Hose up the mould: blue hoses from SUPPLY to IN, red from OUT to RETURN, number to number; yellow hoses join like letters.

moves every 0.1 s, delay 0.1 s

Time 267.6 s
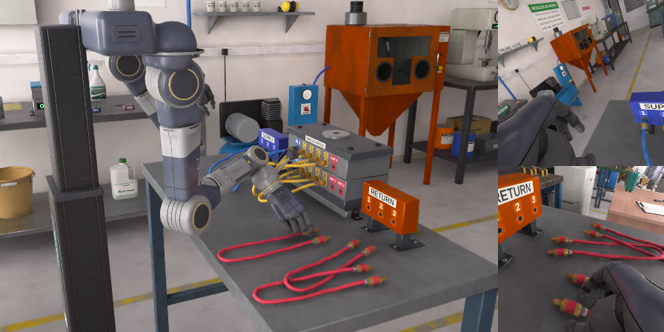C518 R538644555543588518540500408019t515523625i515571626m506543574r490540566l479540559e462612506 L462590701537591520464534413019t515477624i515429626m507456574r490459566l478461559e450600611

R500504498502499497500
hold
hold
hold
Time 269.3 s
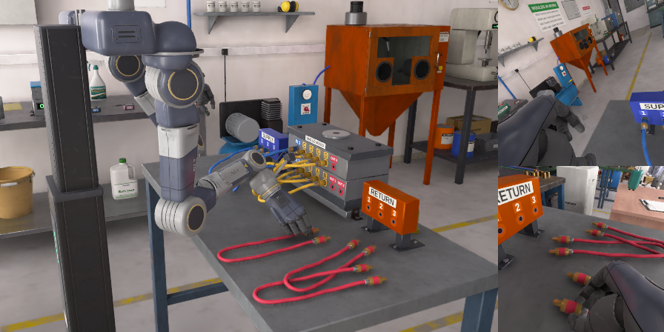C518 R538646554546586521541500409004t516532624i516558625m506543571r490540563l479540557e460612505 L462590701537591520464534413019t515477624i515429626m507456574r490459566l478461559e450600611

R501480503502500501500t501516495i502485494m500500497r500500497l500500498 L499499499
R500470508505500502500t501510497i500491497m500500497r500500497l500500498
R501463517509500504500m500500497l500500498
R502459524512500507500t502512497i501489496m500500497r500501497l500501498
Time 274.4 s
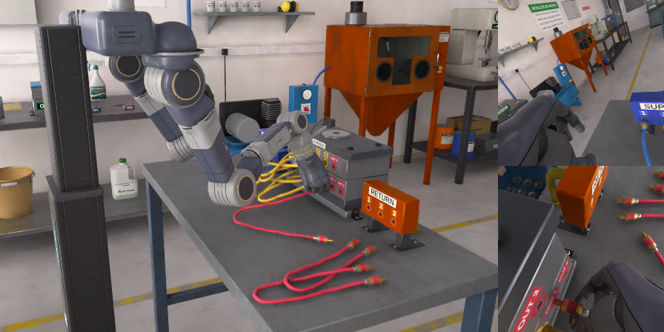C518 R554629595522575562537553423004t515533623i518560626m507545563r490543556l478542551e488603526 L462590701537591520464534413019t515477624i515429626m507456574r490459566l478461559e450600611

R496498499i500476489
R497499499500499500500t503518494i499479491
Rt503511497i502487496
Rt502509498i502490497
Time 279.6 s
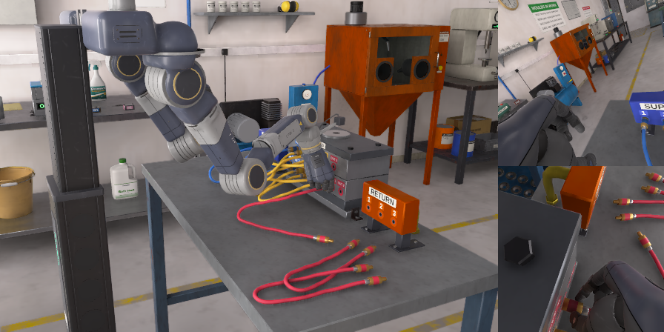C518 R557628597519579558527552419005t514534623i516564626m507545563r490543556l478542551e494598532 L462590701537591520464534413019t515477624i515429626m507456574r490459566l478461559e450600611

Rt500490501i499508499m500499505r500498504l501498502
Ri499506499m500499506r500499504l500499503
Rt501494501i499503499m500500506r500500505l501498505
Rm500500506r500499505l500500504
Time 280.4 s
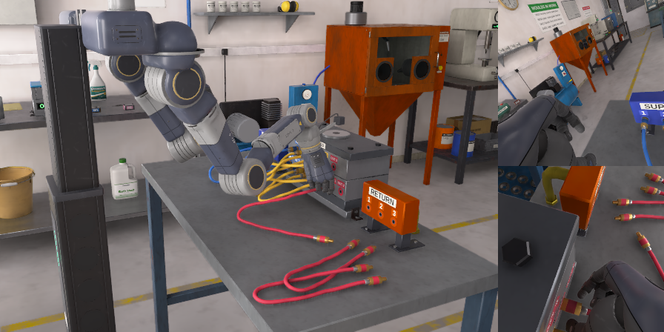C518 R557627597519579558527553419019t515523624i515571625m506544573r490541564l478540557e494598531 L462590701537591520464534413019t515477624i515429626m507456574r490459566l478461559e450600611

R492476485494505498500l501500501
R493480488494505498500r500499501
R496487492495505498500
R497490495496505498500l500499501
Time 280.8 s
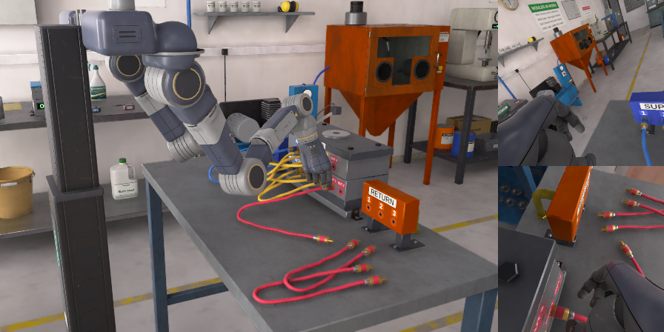C518 R554620591524582551523546415019t515523624i515571625m506544574r490541565l479540559e495598532 L462590701537591520464534413019t515477624i515429626m507456574r490459566l478461559e450600611

R497490495496504498500
R497490494496504499500
R497491494496504499500
R497491495495504499500
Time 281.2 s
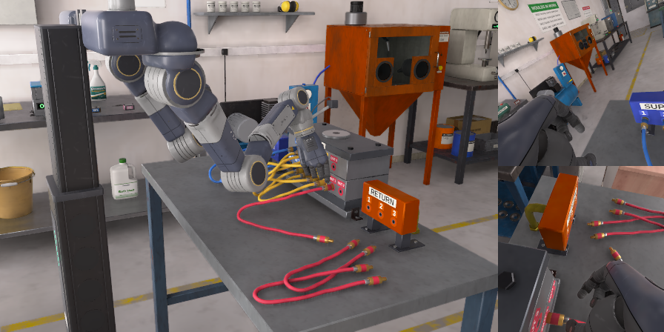C518 R554615589529585544519540410019t515523624i515571625m506544574r490540566l478539559e496597534 L462590701537591520464534413019t515477624i515429626m507456574r490459566l478461559e450600611

R500487498496504498500e496496515
R501486498498505497500e478499528
R496492493495505499500e465499534
R492496486489509499500e467495532
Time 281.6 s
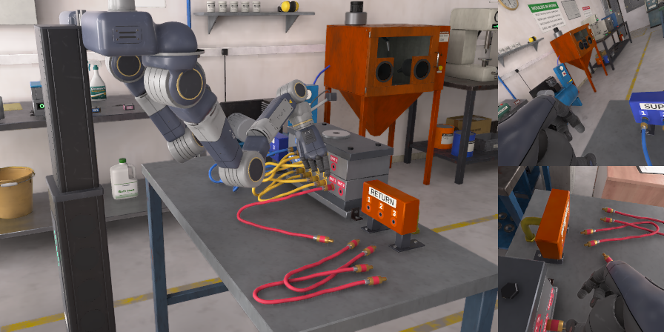C518 R554610587534586538514535407019t515523624i515571625m506544574r490540566l478539559e492595541 L462590701537591520464534413019t515477624i515429626m507456574r490459566l478461559e450600612

R492495483486514498500e471489533
R492493482485516498500e473484533
R491501477483517498500e475485527
R489514468481520498500e478489519
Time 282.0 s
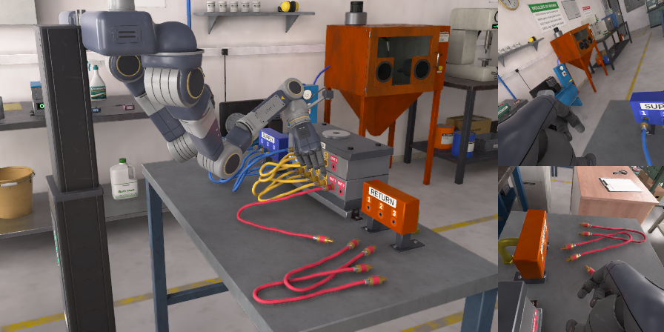C518 R551608580540590514496517402019t515523624i515571625m506544574r490540566l478539559e478591555 L462590701537591520464534413019t515477624i515429626m507456574r490459566l478461559e450600611

R487525462484521497500e479496510
R486531459490518497500e478502503
R487535460496513497500e476505498
R489535465500508496500e476506496
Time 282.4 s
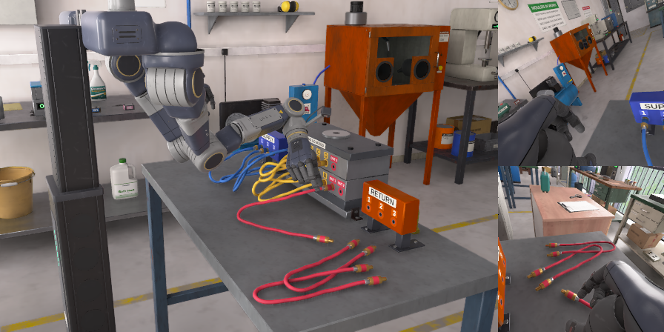C518 R546618564542589482468496405019t515523624i515571625m506544574r490540566l478539559e468590560 L462590701537591520464534413019t515477624i515429626m507456574r490459566l478461559e450600611

R491531473502505496500e481506495
R494522482502503497500e489506494
R497512490502502498500
R499505496
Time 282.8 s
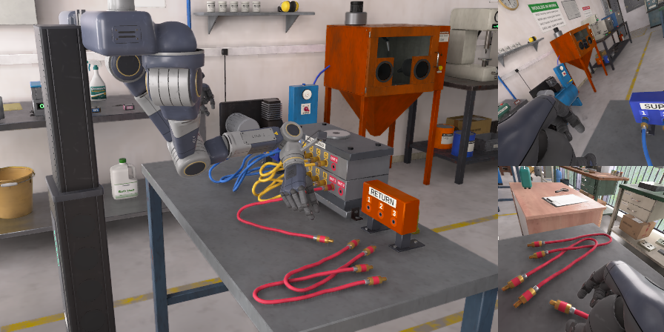C518 R542631552546586479460499408019t515523624i515571625m506544574r490540566l478539559e459593557 L462590701537591520464534413019t515477624i515429626m507456574r490459566l478461559e450600611

hold
hold
hold
R501504496
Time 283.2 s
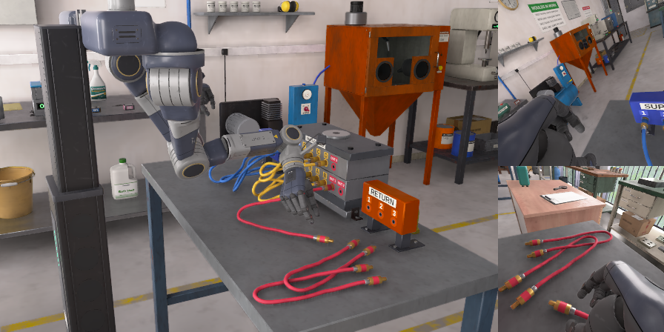C518 R542633551546586480459500409019t515523624i515571625m506544574r490540566l478539559e458593556 L462590701537591520464534413019t515477624i515429626m507456574r490459566l478461559e450600611

R503510492
R506517487500501501500
R507521485
R505521489
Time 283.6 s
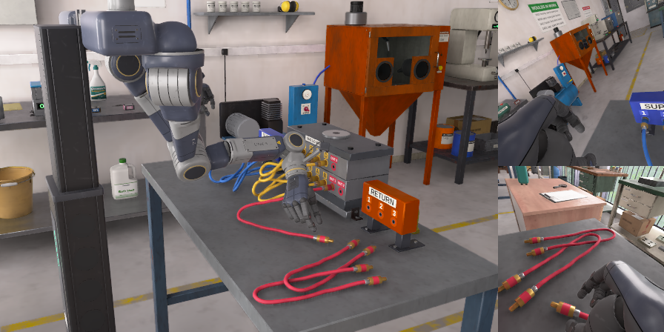C518 R544638547545587479458500409019t515523624i515571625m506544574r490540566l478539559e460595555 L462590701537591520464534413019t515477624i515429626m507456574r490459566l478461559e450600611

R503517494
R501512497
R499508499
hold
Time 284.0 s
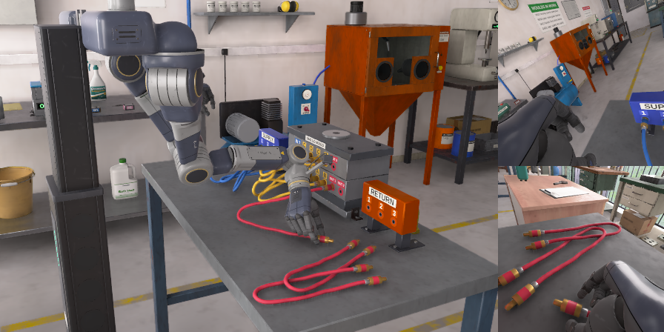C518 R545645545545587479458500409019t515523624i515571625m506544574r490540566l478539559e462596553 L462590701537591520464534413019t515477624i515429626m507456574r490459566l478461559e450600611

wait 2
Rt499503500i500497500
Rt499504500i500496500
Ri500496500
Rt499505500i500496500
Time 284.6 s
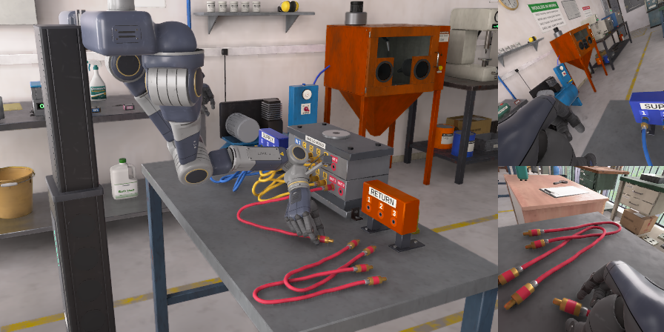C518 R545645545546587479458500409017t516524624i515569625m506544574r490540566l478539559e462596553 L462590701537591520464534413019t515477624i515429626m507456574r490459566l478461559e450600611

Ri500496500
Rt499505500i500495500
Rt499505500i500495500
Rt499505500i500495500
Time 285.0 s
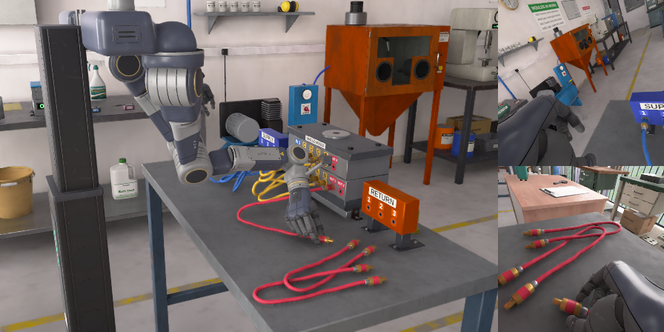C518 R545645545546587479458500409010t516528625i516564626m506544574r490540566l478539559e462596553 L462590701537591520464534413019t515477624i515429626m507456574r490459566l478461559e450600611

Rt498505500i500495500
Rt498506500i500494500
Rt499506498i501494498
Rt500515495i502486495m500500497r500501498l501501498
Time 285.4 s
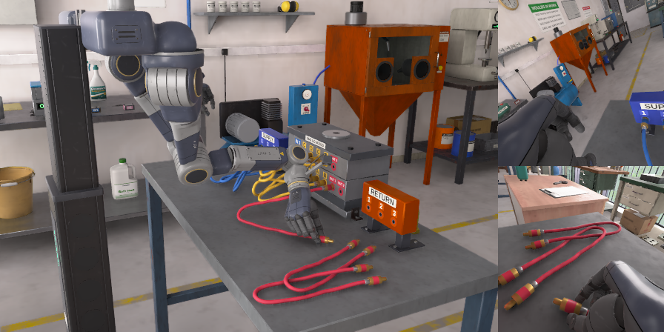C518 R545645545546587479458500409006t516531626i515561626m506544574r490540566l478539559e462596553 L462590701537591520464534413019t515477624i515429626m507456574r490459566l478461559e450600611

Rt501523490i504478490r500500497
Rt501525490i504478490m500500497r500500497l501501497
Rt501525491i504476490m500500497r500500497
R499496499m500500497r500500497l500500498
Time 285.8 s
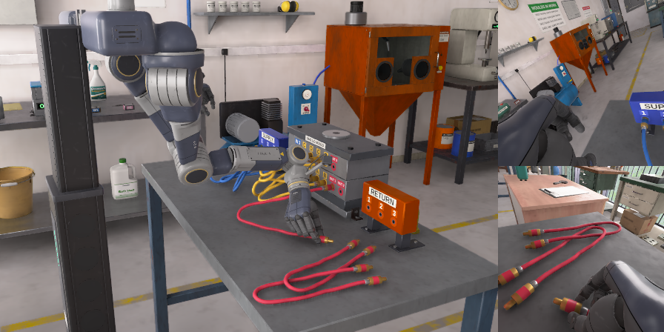C518 R545646545545587479458500409004t517533624i516559625m506544571r490540563l479540557e462596553 L462590701537591520464534413019t515477624i515429626m507456574r490459566l478461559e450600611

R500490499m500500497r500500497l500500498
R502478500501497500500t502517494i499482493m501500497r500500497l500500498
R504468500501494501500t505511497i497488496m501500497r500501497l500501498
R508463501500488501500t506511497m500500497r500501497l500501498e496497503
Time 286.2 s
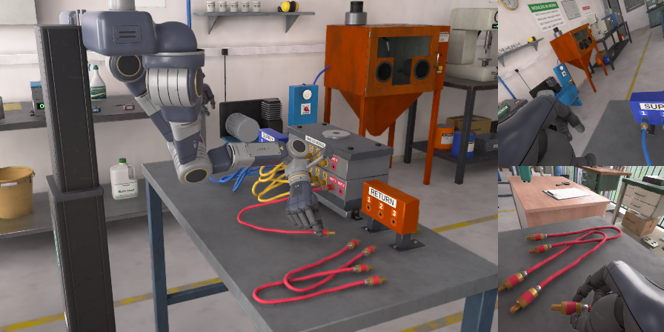C518 R546639546546587481461501408004t513533624i518560626m506544567r490540560l479540554e461596553 L462590701537591520464534413019t515477624i515429626m507456574r490459566l478461559e450600611

R514463503500481500500t505514496i500486495m500500497l500501498e495499501
R520473504500475500500t503517494i502484494r500501498l500501498
R524484504500470501500t501520493i503482493m500501498
R526491505500467501500t501522492i504479492r500501499
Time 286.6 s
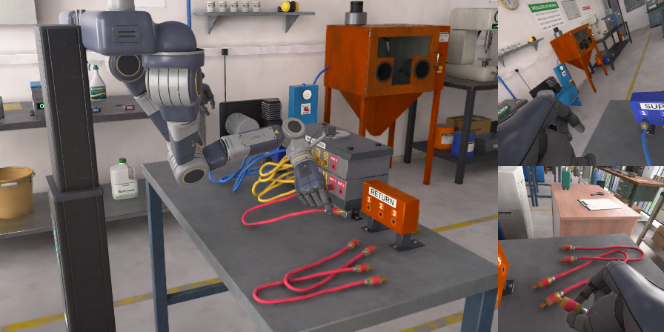C518 R553626548548588497492500400004t518533625i516560626m507544564r490541557l478542551e459597552 L462590701537591520464534413019t515477624i515429626m507456574r490459566l478461559e450600611

R527494505500468501500t501523491i504477490r500502499
R524498505499474500500t501525490i504476489
R520502505500481499500
R516509504500489500500t504524491i498476489
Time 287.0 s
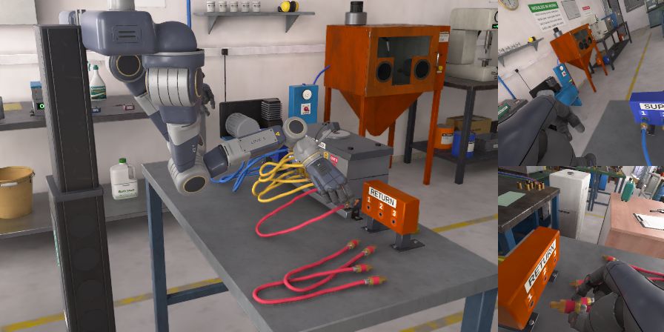C518 R564624552544589516535500406004t515533624i521559626m506545563r490543556l478542551e460601547 L462590701537591520464534413019t515477624i515429626m507456574r490459566l478461559e450600611

R512514503500496500500
R507513503t506522492i502480492
R504509501t503515495i502488496
R502504500t501512496i502490497
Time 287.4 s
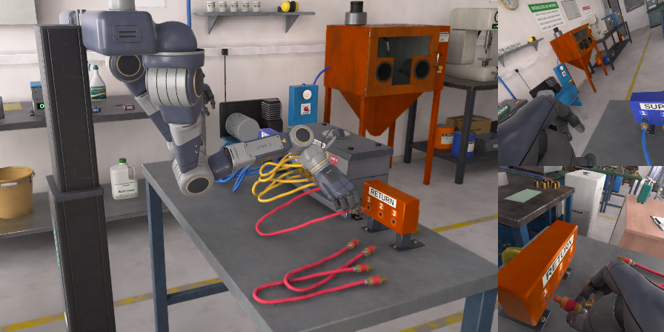C518 R569629554542589519541500409005t519532625i516559625m507545563r490543556l478542551e462601546 L462590701537591520464534413019t515477624i515429626m507456574r490459566l478461559e450600611

Rt499512496
hold
hold
R499499500501498500500
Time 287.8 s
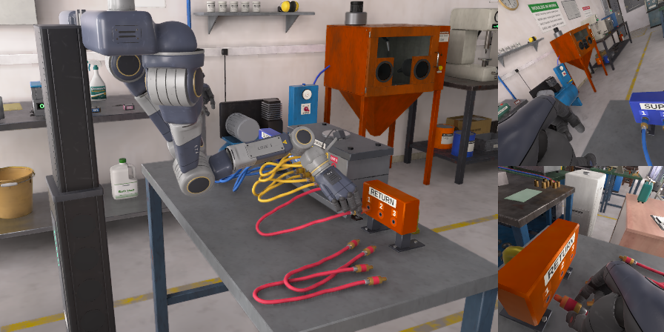C518 R570630554543588519541500409005t519533624i516560626m507545563r490543556l478542551e463601546 L462590701537591520464534413019t515477624i515429626m507456574r490459566l478461559e450600611

R500498502501496500500
R500498503500496500500
R500498502500496499500
R500499501
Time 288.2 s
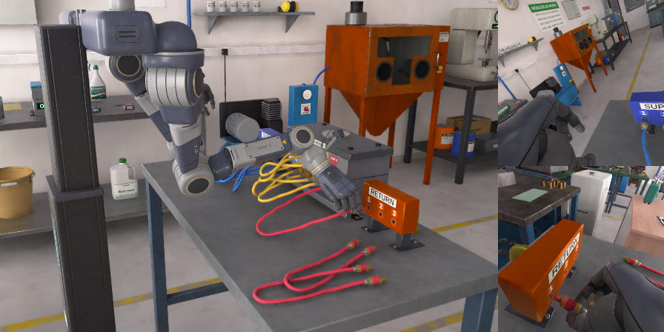C518 R570629555542588522545500411005t519533624i516560626m507545563r490543556l478542551e462601545 L462590701537591520464534413019t515477624i515429626m507456574r490459566l478461559e450600611

R500499500500499500500t498511497i501488496
R499499499
hold
hold
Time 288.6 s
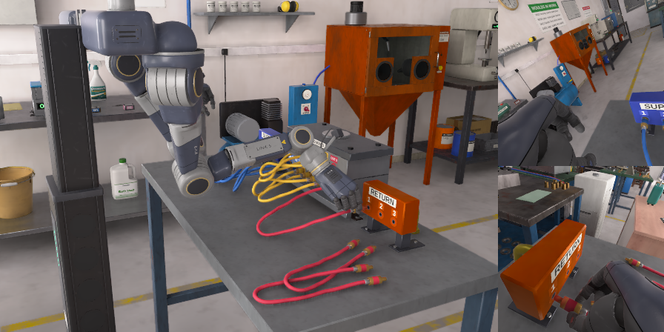C518 R570629556542588522547500412005t518532625i515560626m507545563r490543556l478542551e462602545 L462590701537591520464534413019t515477624i515429626m507456574r490459566l478461559e450600611

hold
R501499498e501497505
R503499498
R505500500
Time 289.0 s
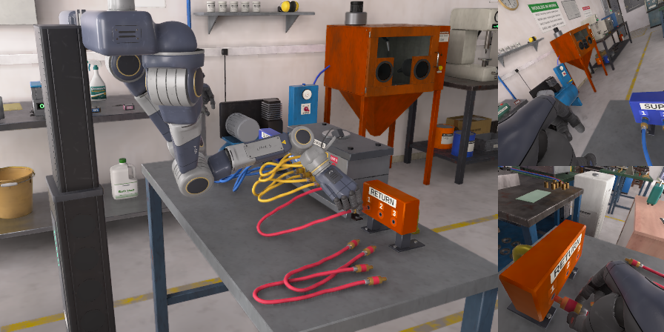C518 R571629555542588522547500412005t517532625i515560626m507545563r490543556l478542551e462601545 L462590701537591520464534413019t515477624i515429626m507456574r490459566l478461559e450600611

R506500501
hold
hold
R500499500t500514496i502486495
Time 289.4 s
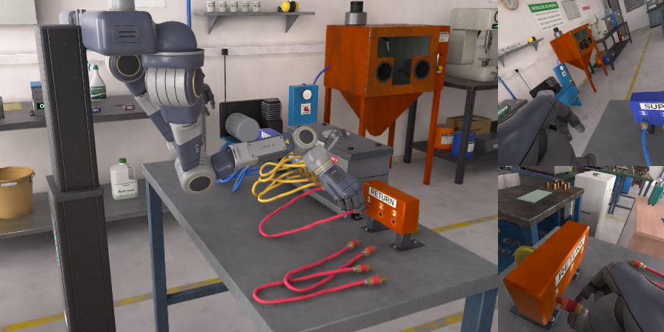C518 R572629556542588522547500412005t517532625i515560626m507545563r490543556l478542551e464600547 L462590701537591520464534413019t515477624i515429626m507456574r490459566l478461559e450600611

Rt500512497i502488496
Rt500515496i502485495
R502499501500502500500t501522492i504478491r499500501
R503499503500505500500t502528488i505473487
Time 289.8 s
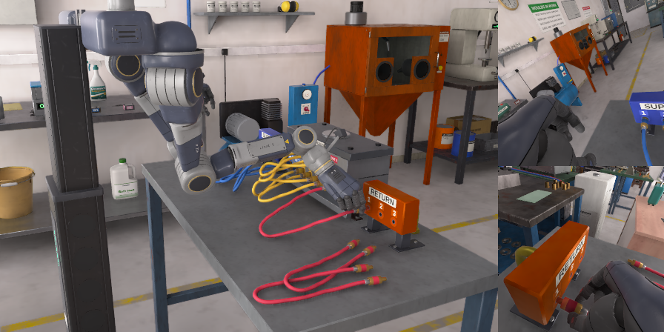C518 R572629556542588522546500411005t516533625i515560626m507545563r490543556l478542551e464600547 L462590701537591520464534413019t515477624i515429626m507456574r490459566l478461559e450600611

R504499505500506500500t503531486i506469484
R504499505500505500500t504533484i507466482r500500499
R505499505500505500500t505534483i507465480
R506499506501505499500
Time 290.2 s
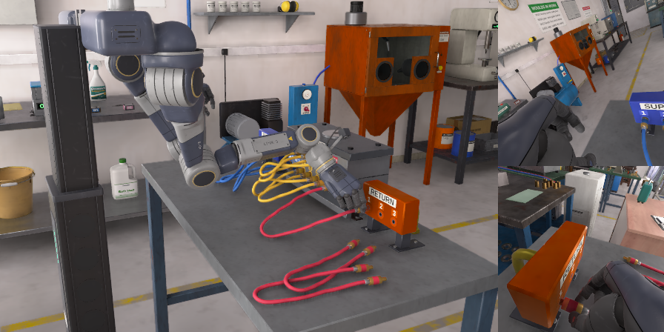C518 R574629557543589518539500408003t515534624i516560626m507545563r490543556l478542551e466598550 L462590701537591520464534413019t515477624i515429626m507456574r490459566l478461559e450600611

R506499508501505499500
R507498509501504499500i508465481
R507497508501502499500
Rt508531485
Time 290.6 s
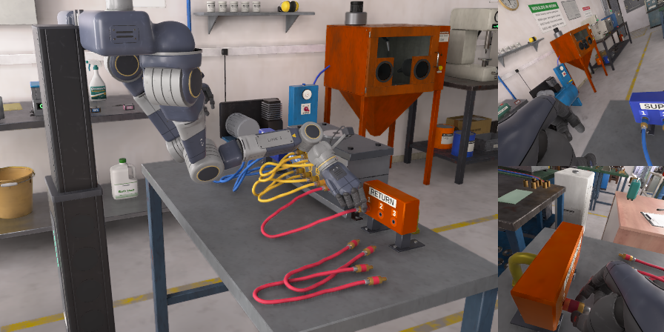C518 R575628558544589514531500405002t513536623i515561626m507545563r490543556l478542551e469595553 L462590700537591520464534413019t515477624i515429626m507456574r490459566l478461559e450600611

R505499505501500499500
R505500504
R504502506
R504503508501500499500
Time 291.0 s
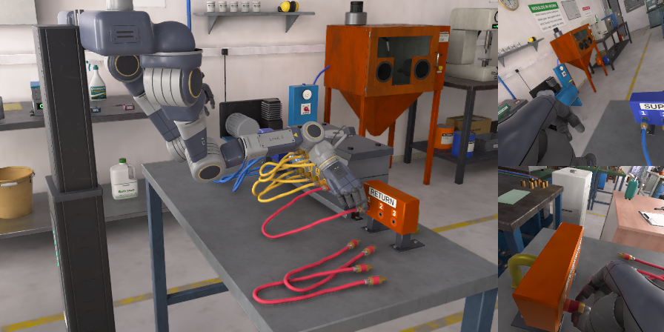C518 R575629558544589514530500404002t512536623i515561626m507545563r490543556l478542551e470594554 L462590700537591520464534413019t515477624i515429626m507456574r490459566l478461559e450600611

R504501509t510531485
R504500510t507532484i508463481
R504500509
R505500507
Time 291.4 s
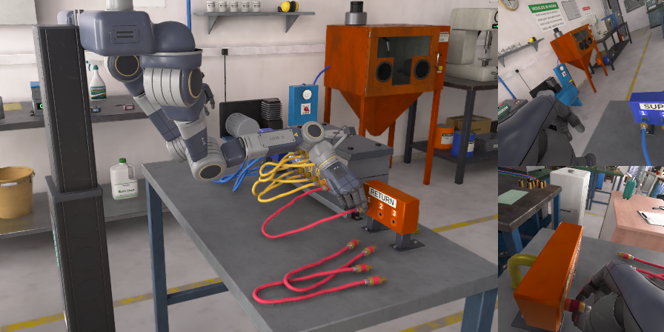C518 R575629558545589513528500404001t512537623i515563626m507545563r490543556l478542551e471594554 L462590700537591520464534413019t515477624i515429626m507456574r490459566l478461559e450600611

hold
hold
hold
R502500504501496499500
R500500500501493499500
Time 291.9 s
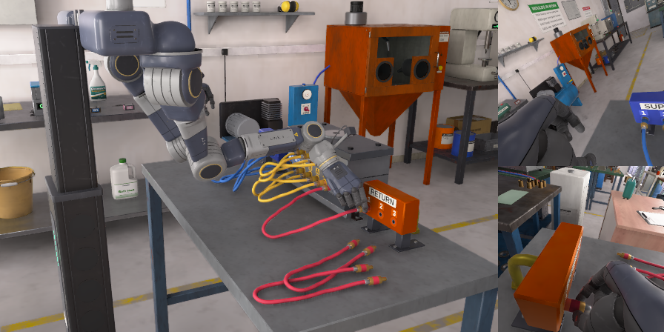C518 R575629558545589513528500404001t511538623i515563626m507545563r490543556l478542551e471594554 L462590700537591520464534413019t515477624i515429626m507456574r490459566l478461559e450600611

R498500498501492500500
R497500496500493500500
R497499497500495499500
R498499498t504530486i507466483
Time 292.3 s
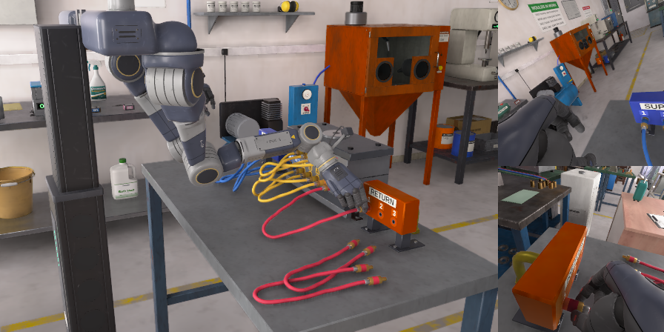C518 R575629558544588517537500407002t514536623i515562626m507545563r490543556l478542551e468597551 L462590701537591520464534413019t515477624i515429626m507456574r490459566l478461559e450600611

Rt502525489i506471487
Rt501524490i505473488
Rt500520492i504476491m500500499
Rt501524490i505473489e504503496
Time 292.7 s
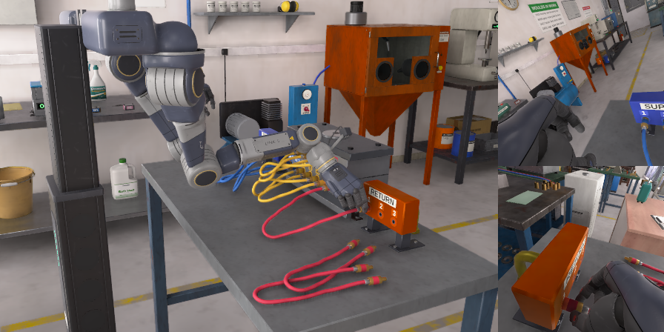C518 R575629558544588518539500408003t515535624i515562626m507545563r490543556l478542551e467597550 L462590701537591520464534413019t515477624i515429626m507456574r490459566l478461559e450600611

Rt502528487i506470486e507507488
Rt502531485i507467483m500500501e509509484
Rt502534483i507464481e510508484
Re510507485
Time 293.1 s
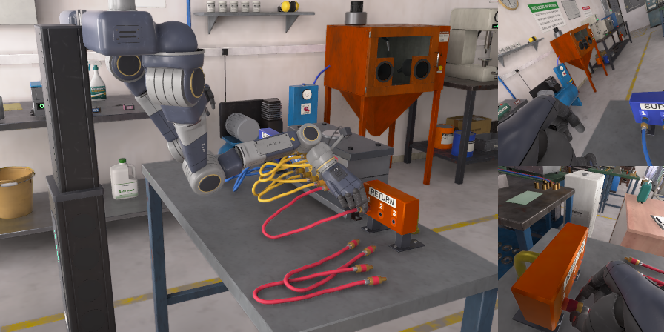C518 R575629558544588518539500408003t514535624i515561626m507545562r490543556l478542551e469600546 L462590701537591520464534413019t515477624i515429626m507456574r490459566l478461559e450600611

Re510507485
Re510506485
hold
hold
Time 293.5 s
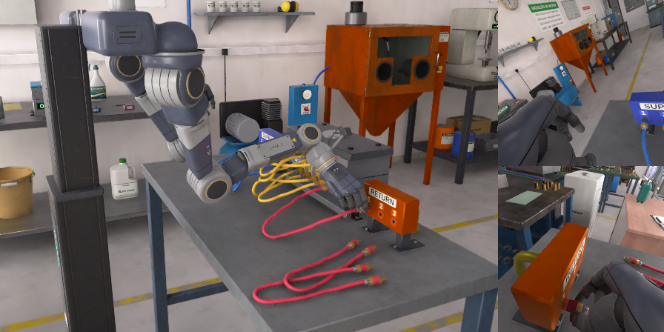C518 R575629557544588518539500408003t514535624i516561626m507545563r490543556l478542551e473603539 L462590701537591520464534413019t515477624i515429626m507456574r490459566l478461559e450600611

hold
Rt501523490i504476490
Rt500506498i501494498
Rt500499500i500501500
Rt500498500i500502500
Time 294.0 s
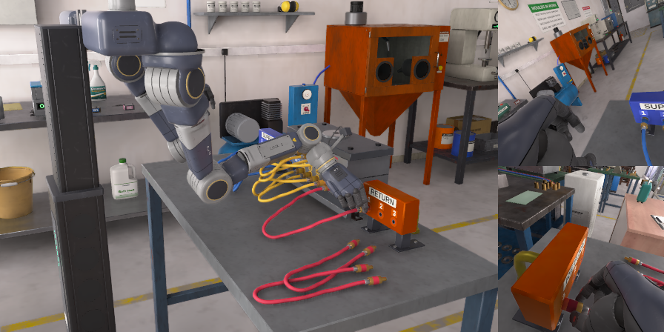C518 R575629557544588518539500408004t514535624i515562626m507545563r490543556l478542551e473603539 L462590701537591520464534413019t515477624i515429626m507456574r490459566l478461559e450600611

Rt500497500i500503500
Rt500495500i500504500m500500501r500500501l500500501
Rt500490500i500508499m500498504r500498504l500498504
Ri499506499m500497505r500499503l500499503
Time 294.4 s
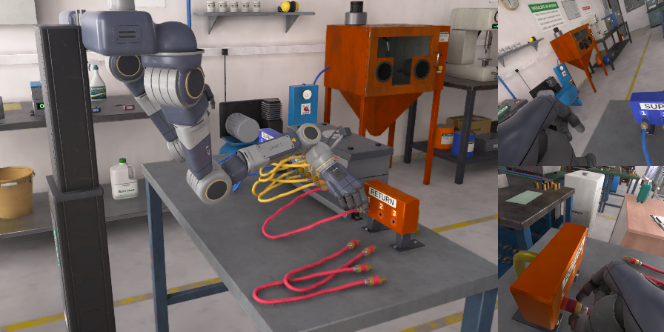C518 R574628557544588518539500408011t515530624i516567626m507545564r490543556l478542551e473603538 L462590701537591520464534413019t515477624i515429626m507456574r490459566l478461559e450600611

Ri499503499m500498508r500498506l501498505
Rm500500506r500500504l501500503
R499499499m500501505r500500504l500501503
R497496498r500500502l500500502
